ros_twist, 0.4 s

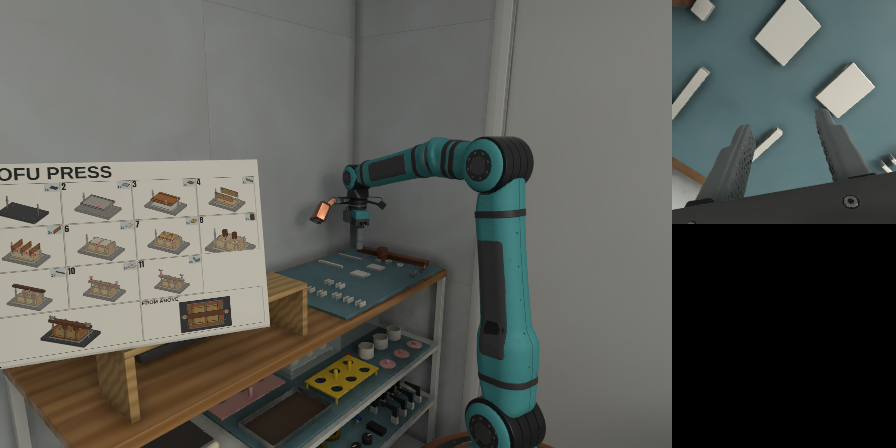R 680 -116 99, 0 1 -100, -91 42 0, 51. Base. Camera -340 890 489, 73 -65 -22, -66 -75 1

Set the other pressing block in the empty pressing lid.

twist: {linear: {x: 0.014, y: -0.244, z: -0.026}, angular: {x: -0.01, y: 0.00, z: -0.38}}
gripper: {position: 0.051}
cmd_vel: {linear: {x: 0.000, y: 0.000}, angular: {z: 0.000}}
